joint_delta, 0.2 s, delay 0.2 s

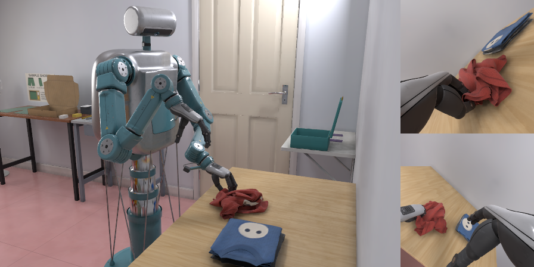R joints 20 26 -2 142 26 -114 24, 394 -262 270, 0 0 -100, 100 0 0, 96, tips 15 -12 123, 21 106 124, 4 106 125. L joints 40 -4 -86 67 -24 -64 90, 468 -99 20, 34 -5 -94, -93 13 -34, 1, tips 16 -42 122, 21 -59 125, 5 -57 124. Torso joints 360. Base. Camera 901 -1299 580, -40 88 -24, 91 42 0

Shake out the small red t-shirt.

L512530516582510466466499t502477489i499518492m500507497
